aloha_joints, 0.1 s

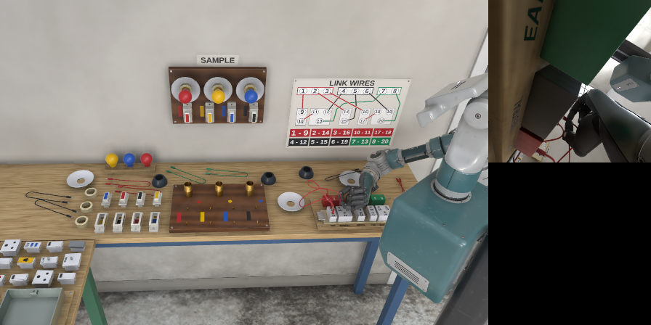R joints 59 69 -97 93 -14 69 -29, 404 -160 926, 44 87 -20, -90 44 -5, 0, tips 18 38 107, 19 53 109, 6 45 63, -10 43 56, -22 42 51. Torso joints 753. Base. Camera -174 769 1916, 59 -51 -63, -63 -77 3
[1.022, 1.213, -1.701, 1.616, -0.240, 1.205, -0.514, 0.00, 0.018, 0.038, 0.107, 0.019, 0.053, 0.109, 0.006, 0.045, 0.063, -0.010, 0.043, 0.056, -0.022, 0.042, 0.051, 0.753, 0.000, 0.000, 0.000]

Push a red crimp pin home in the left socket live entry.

[1.005, 1.203, -1.698, 1.599, -0.229, 1.215, -0.546, 0.01, 0.022, 0.066, 0.084, 0.026, 0.027, 0.085, 0.006, 0.045, 0.063, -0.010, 0.043, 0.056, -0.021, 0.042, 0.051, 0.753, 0.000, 0.000, 0.000]
